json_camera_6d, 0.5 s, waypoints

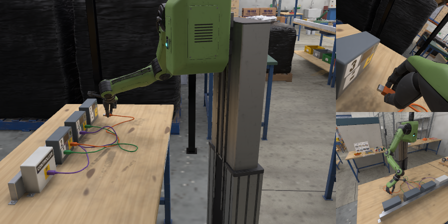R -315 8 1677, -8 87 49, 6 -48 87, 10, tips 16 34 124, 25 58 125, 7 59 125, -10 43 56. Base. Camera 645, -2 -94 -35
{"arm": {"position": [-0.315, 0.008, 1.677], "rotation": [-0.995, -0.103, 0.012, 0.061, -0.482, 0.874], "gripper": 0.010, "thumb": [0.016, 0.034, 0.124], "index": [0.025, 0.058, 0.125], "middle": [0.007, 0.059, 0.125], "ring": [-0.010, 0.043, 0.056]}, "base": [0.000, 0.000, 0.000]}

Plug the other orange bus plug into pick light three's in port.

{"arm": {"position": [-0.358, 0.021, 1.685], "rotation": [-0.996, -0.072, 0.044, 0.070, -0.418, 0.906], "gripper": 0.000, "thumb": [0.019, 0.062, 0.113], "index": [0.021, 0.044, 0.119], "middle": [0.005, 0.045, 0.118], "ring": [-0.010, 0.043, 0.056]}, "base": [0.000, 0.000, 0.000]}
